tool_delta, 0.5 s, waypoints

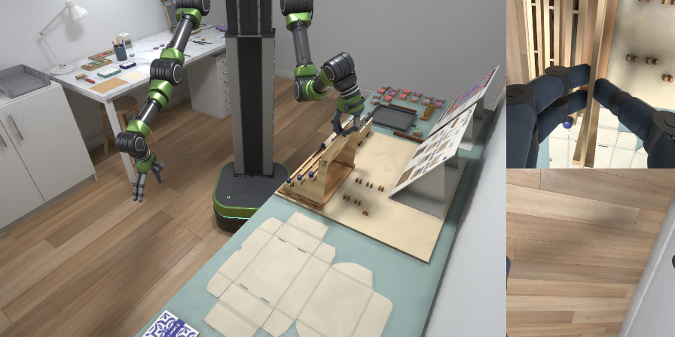R -432 873 1006, -5 98 -18, -32 -19 -93, 126, tips 0 -75 146, 12 74 147, -12 74 147. L 302 644 1027, -7 99 9, 81 12 -57, 0, tips 0 9 145, 12 -6 146, -12 -7 146. Base. Camera 914, -2 61 79, 100 3 0

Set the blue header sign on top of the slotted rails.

R500500500500500500500 L509500502t500487494i500515492m500515493 B500500500
